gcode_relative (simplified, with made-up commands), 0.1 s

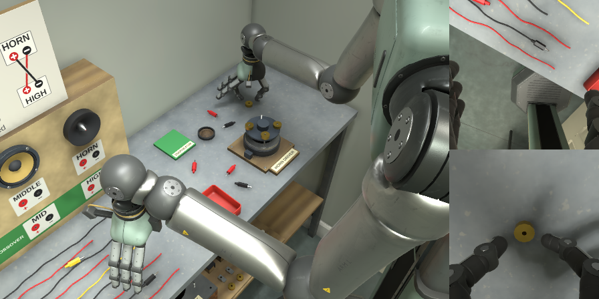R 427 -541 42, 0 0 -100, 98 19 0, 35, tips 0 -27 145, 23 103 129, 0 26 147, -23 102 129. L 501 194 201, 0 0 -100, 0 -100 0, 126, tips 0 76 145, 23 -74 147, 0 -74 147, -23 -74 147. Base. Camera 226 616 1001, 17 -67 -72, -97 -25 1

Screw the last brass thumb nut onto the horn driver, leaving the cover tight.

T1 G91 G1 X-0.1 Y-0.2 Z-7.0 A0.0 B0.0 C0.0 S35.6
